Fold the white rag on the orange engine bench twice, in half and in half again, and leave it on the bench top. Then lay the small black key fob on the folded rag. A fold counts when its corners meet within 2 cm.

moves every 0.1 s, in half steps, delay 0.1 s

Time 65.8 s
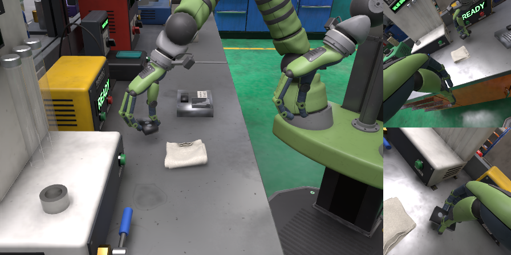C531 R473611445502600501414503449035t515518647i523568643m506568644e542516532 L559589421500600500598500522022t515478647i523441644m506441644e676507418

R533494479500450500500
R534496477500450500500
R534496477500450500500
R534496477500450500500
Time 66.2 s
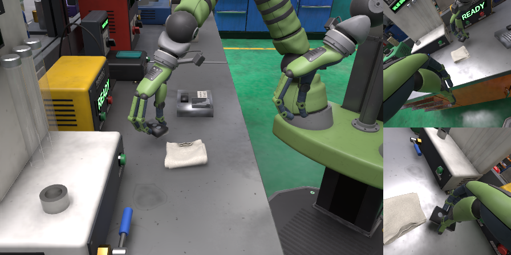C531 R479611441502600502432503427035t515517647i523568643m506568644e541516534 L559589421500600500598500522022t515478647i523441644m506441644e676507418

R534496477498450500500
R534496477498450500500
R534496477500450500500
R534496477500450500500
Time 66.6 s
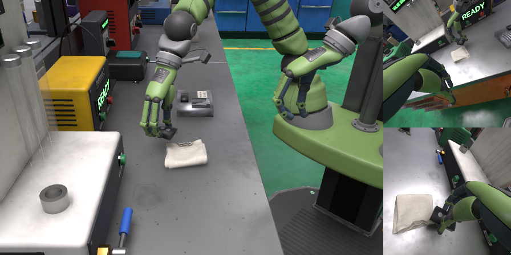C531 R484610437501600502455503411035t515517647i523568643m506568644e537518536 L559589421500600500598500522022t515478647i523441644m506441644e676507418

R534496477500450500500e460528514
R533496479500450500500
R533496479500450500500
R531496480500450500500
